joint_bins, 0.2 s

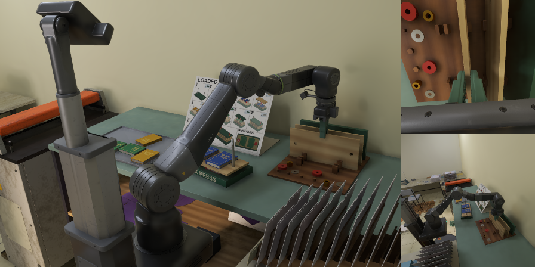R joints 17 60 31 0 89 72, 717 -274 132, 0 0 -100, 100 1 0, 8. Torso joints 422. Base. Camera -685 -765 760, 73 56 -39, 59 -81 -7

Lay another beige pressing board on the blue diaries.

128 124 123 129 136 128 0 128 128 128 128
